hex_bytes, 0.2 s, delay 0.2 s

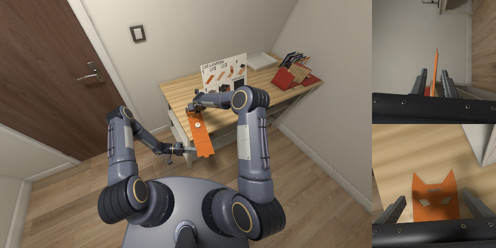R 63 687 603, -8 90 44, 98 -1 19, 110. L 53 735 313, 100 0 -7, 0 100 0, 26. Base. Camera 739, 0 82 57, 100 0 0

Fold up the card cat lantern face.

8A88088647FF7E57FC0097F97FB8587EF8047FCC31800800800
